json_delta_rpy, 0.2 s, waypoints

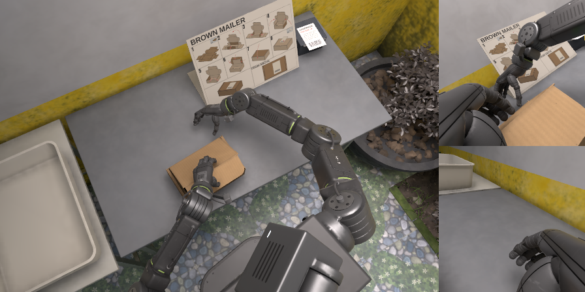R 593 -187 851, -19 50 -85, 93 36 0, 66, tips 13 0 104, 18 79 105, 4 79 106, -11 79 102, -23 78 90. L 414 -94 939, 1 -42 -91, -88 43 -21, 61, tips 12 -3 105, 17 -77 106, 3 -76 105, -10 -77 102, -23 -77 91. Base. Camera 145 100 2050, 28 -22 -93, -62 -78 0

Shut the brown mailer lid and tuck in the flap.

{"right": {"position": {"x": 2.2, "y": 47.3, "z": -7.0}, "rotation": {"roll": 0.0, "pitch": -0.3, "yaw": -0.1}, "middle": {"middle_x": 0.0, "middle_y": -0.2, "middle_z": 0.0}, "ring": {"ring_x": 0.0, "ring_y": 0.5, "ring_z": 0.2}}, "left": {"position": {"x": 0.1, "y": -0.1, "z": -0.3}, "rotation": {"roll": -0.1, "pitch": -0.1, "yaw": 0.0}, "grip": 0.74, "thumb": {"thumb_x": -1.1, "thumb_y": -2.0, "thumb_z": 0.0}, "middle": {"middle_x": 0.0, "middle_y": -0.7, "middle_z": 0.0}, "ring": {"ring_x": 0.0, "ring_y": 0.5, "ring_z": 0.0}, "little": {"little_x": -0.2, "little_y": -0.6, "little_z": -0.6}}, "base": {"forward": -0.1, "left": -0.1, "turn_left": 0.0}}
